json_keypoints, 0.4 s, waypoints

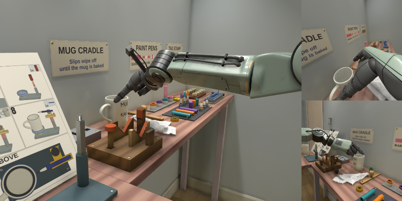R 489 -589 137, 61 -47 -64, -48 -86 18, 81, tips 19 -12 148, 19 124 149, 8 52 89, -14 48 79. Base. Camera 513 215 299, -13 -96 -23, -99 13 3
{"arm": {"points": [415.9, -531.9, 213.8, 513.0, -545.3, 128.0, 464.0, -632.0, 145.8], "thumb": [19.3, -12.1, 147.6], "index": [19.3, 123.7, 148.7], "middle": [8.3, 52.4, 89.3], "ring": [-13.8, 48.3, 79.2]}, "base": [0.0, 0.0, 0.000]}

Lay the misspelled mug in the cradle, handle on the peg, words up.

{"arm": {"points": [416.0, -532.0, 213.6, 514.6, -542.6, 127.3, 462.5, -634.9, 146.2], "thumb": [19.2, -13.2, 147.6], "index": [27.5, 125.1, 148.6], "middle": [6.1, 72.3, 132.7], "ring": [-13.8, 48.3, 78.8]}}
